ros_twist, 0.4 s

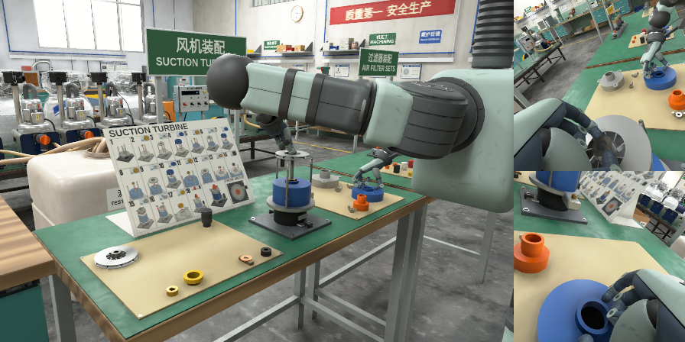R 466 -354 26, -27 33 -90, 76 65 0, 28, tips 13 12 90, 13 67 91, 5 37 62, -8 34 55. L 497 6 199, -30 -31 -90, -68 73 -3, 9, tips 15 -24 91, 15 -52 92, 6 -38 52, -8 -36 46. Base. Camera -164 769 416, 70 -67 -26, -69 -73 1

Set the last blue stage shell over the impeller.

right_twist: {linear: {x: 0.000, y: 0.000, z: 0.000}, angular: {x: 0.00, y: 0.00, z: 0.00}}
right_gripper: {position: 0.028}
right_thumb: {thumb_x: 0.000, thumb_y: 0.000, thumb_z: 0.000}
right_index: {index_x: 0.000, index_y: 0.000, index_z: 0.000}
right_middle: {middle_x: 0.000, middle_y: 0.000, middle_z: 0.000}
right_ring: {ring_x: 0.000, ring_y: 0.000, ring_z: 0.000}
left_twist: {linear: {x: -0.001, y: 0.000, z: -0.022}, angular: {x: -0.01, y: -0.01, z: -0.04}}
left_gripper: {position: 0.000}
left_thumb: {thumb_x: 0.000, thumb_y: 0.000, thumb_z: 0.000}
left_index: {index_x: 0.000, index_y: 0.000, index_z: 0.000}
left_middle: {middle_x: 0.000, middle_y: 0.000, middle_z: 0.000}
left_ring: {ring_x: 0.000, ring_y: 0.000, ring_z: 0.000}
cmd_vel: {linear: {x: 0.000, y: 0.000}, angular: {z: 0.000}}
